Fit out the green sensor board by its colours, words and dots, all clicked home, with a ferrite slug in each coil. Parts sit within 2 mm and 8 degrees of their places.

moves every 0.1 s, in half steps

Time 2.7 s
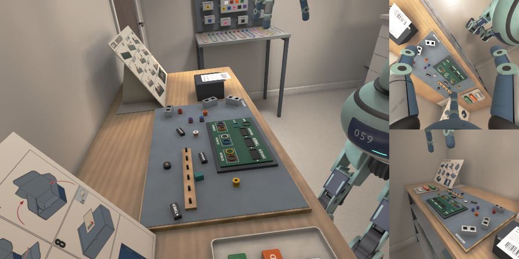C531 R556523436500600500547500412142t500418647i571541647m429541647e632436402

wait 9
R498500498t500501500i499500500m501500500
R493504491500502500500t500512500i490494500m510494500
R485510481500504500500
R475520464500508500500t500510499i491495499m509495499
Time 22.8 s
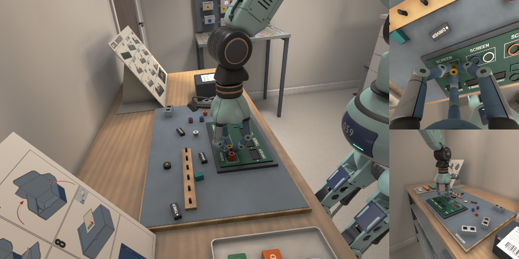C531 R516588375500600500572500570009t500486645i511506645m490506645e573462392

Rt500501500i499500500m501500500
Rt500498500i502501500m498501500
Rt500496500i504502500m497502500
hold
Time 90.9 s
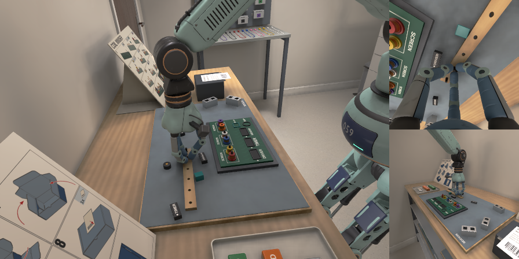C531 R488590372501600500400501492007t500490647i510506647m489506647e559481390

Rt500505500i495498500m504498500
Rt500505500i495497500m504498500
Rt500502498i497498498m503498498
Rt500505496i493496495m507496495
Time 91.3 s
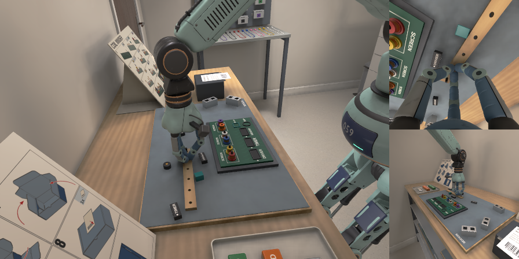C531 R488590372501600500400501492002t500493648i508505648m491505647e559481390

R500500500t500507495i490494493m510494493
R500492500
R500484500m509495495
R500474502500500502500i491496495
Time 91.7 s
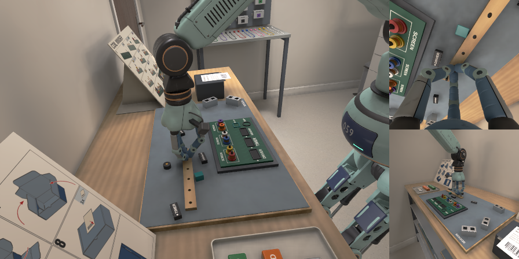C531 R488588372501600500400501492001t500493646i508504646m491504646e559480390

R506468506
R520466526500498500500
R538468547500496498500
R549478562500494500500
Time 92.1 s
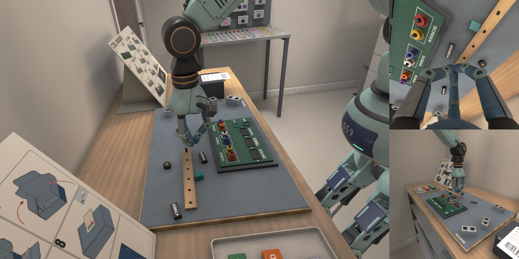C531 R494581379500600500400500490001t500493646i508504646m491504646e564472393

R557488573500490500500
R558494575500488498500
R557498573500486498500
R555500570500488500500
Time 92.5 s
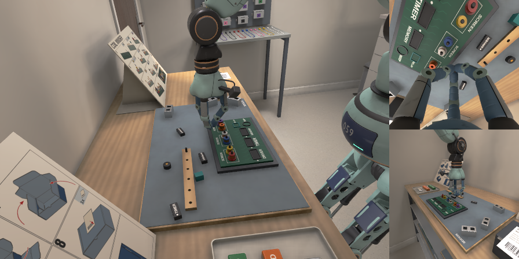C531 R505580394500600499402500482001t500493646i508504646m491504646e572462401

R549500562500490500500
R536504547500492498500
R522506532502494498500
R509506513
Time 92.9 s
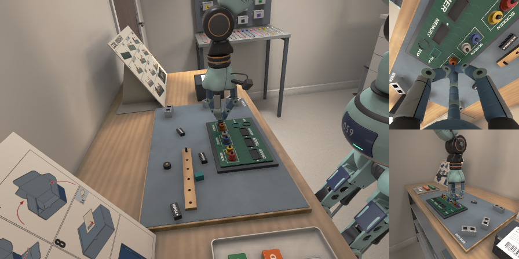C531 R513581405500600499403500476001t500493646i508504646m491504646e576458406

hold
hold
hold
R502506500
R502512500
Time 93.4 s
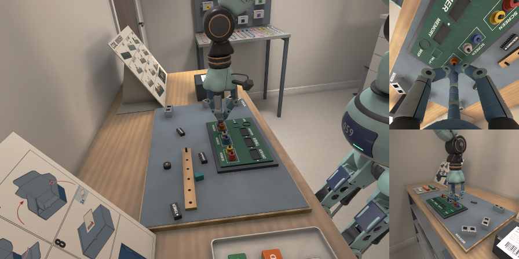C531 R514581405500600500403500476001t500493646i508504646m491504646e576458406

R500512500
R500510500
R500506500
hold
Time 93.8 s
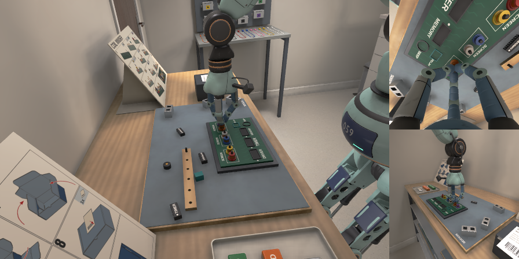C531 R514583405501600500403501476001t500493646i508504646m491504646e575459406

Ri491495494m510496495
hold
R500500500t500505498i493496496m507497496
R500504500500498500500t500502499i498499499m502499499
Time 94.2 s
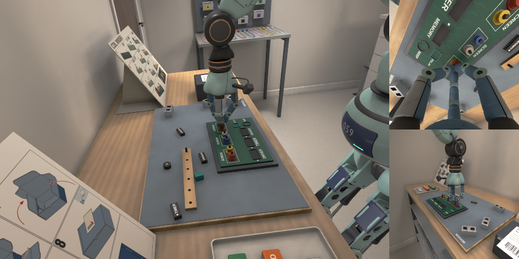C531 R514583405501600500403500476001t500493646i508504646m491505646e575459406

R500510500t500499500i501501500m499500500
Rt500497500i503502500m497501500
Rt500495500i504502500m496502500
Rt500486500i510506500m489507500
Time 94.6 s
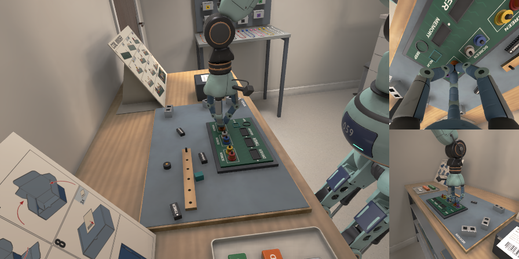C531 R514585405501600500403501475007t500490646i511506646m489506646e574460406

Rt500488500i508505500m492505500
R500498500t500492500
R500494500m499501500
R500486500
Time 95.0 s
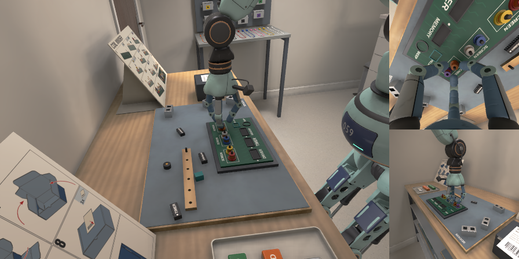C531 R514584405501600500403500475026t500479646i518510646m481510646e575459406

R498480498
R491482491500504500500
R477490480500510500500
R459496465500516500500
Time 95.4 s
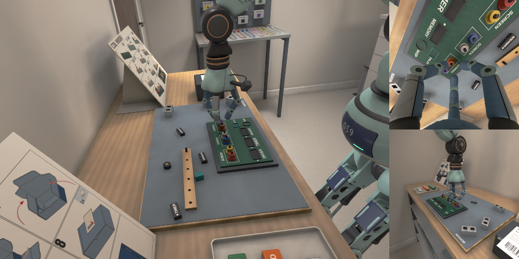C531 R512581403500600500402500478027t500479646i519511646m481511646e575459405

R442498449500520500500
R433500439500524500500
R431502436498526500500
R433504439498524502500
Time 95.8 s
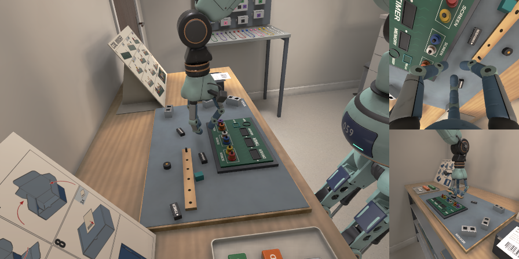C531 R498580390501600500400501496027t500479646i519511646m481511646e567467399

R438506445500522502500
R457512461500518500500
R475518480500512500500
R489512491
